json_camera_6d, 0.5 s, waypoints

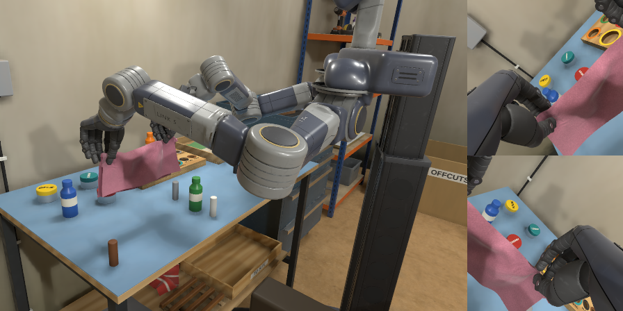R -192 -48 906, -21 88 42, -90 -35 27, 0, tips 18 37 122, 21 56 124, 4 46 125, -12 47 121, -28 88 110. L -295 5 777, -21 88 42, 62 45 -64, 0, tips 16 -39 123, 21 -54 125, 4 -52 125, -12 -47 122, -27 -49 110. Base. Camera 501, 7 -94 -33
{"right": {"position": [-0.192, -0.048, 0.906], "rotation": [-0.384, 0.321, -0.866, -0.898, -0.347, 0.270], "gripper": 0.000, "thumb": [0.018, 0.037, 0.122], "index": [0.021, 0.056, 0.124], "middle": [0.004, 0.046, 0.125], "ring": [-0.012, 0.047, 0.121], "little": [-0.028, 0.088, 0.110]}, "left": {"position": [-0.295, 0.005, 0.777], "rotation": [0.759, -0.125, 0.639, 0.617, 0.453, -0.643], "gripper": 0.000, "thumb": [0.016, -0.039, 0.123], "index": [0.021, -0.054, 0.125], "middle": [0.004, -0.052, 0.125], "ring": [-0.012, -0.047, 0.122], "little": [-0.027, -0.049, 0.110]}, "base": [0.000, 0.000, 0.000]}

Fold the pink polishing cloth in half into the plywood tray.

{"right": {"position": [-0.194, -0.071, 0.906], "rotation": [-0.385, 0.334, -0.860, -0.894, -0.367, 0.257], "gripper": 0.000, "thumb": [0.017, 0.044, 0.120], "index": [0.021, 0.055, 0.122], "middle": [0.004, 0.042, 0.123], "ring": [-0.012, 0.047, 0.121], "little": [-0.028, 0.089, 0.109]}, "left": {"position": [-0.297, -0.017, 0.776], "rotation": [0.757, -0.123, 0.642, 0.611, 0.481, -0.628], "gripper": 0.000, "thumb": [0.016, -0.053, 0.118], "index": [0.020, -0.044, 0.122], "middle": [0.004, -0.048, 0.123], "ring": [-0.012, -0.047, 0.122], "little": [-0.027, -0.049, 0.110]}, "base": [0.000, 0.000, 0.000]}
